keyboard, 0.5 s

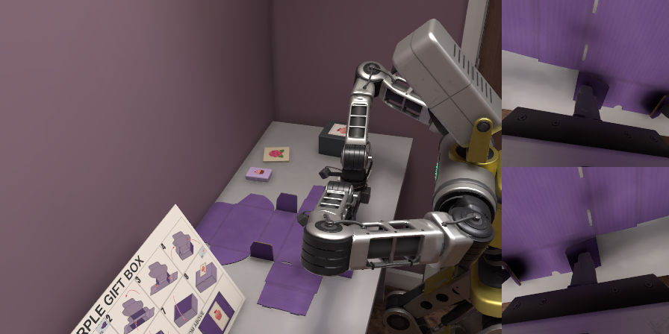R 215 926 1102, 0 100 0, 37 0 93, 0. L 153 926 948, 0 100 0, 36 0 93, 0. Base. Camera 960, -4 55 83, 100 7 0

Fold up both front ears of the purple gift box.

R> a1 f9 s1 L> d1 f9 w2
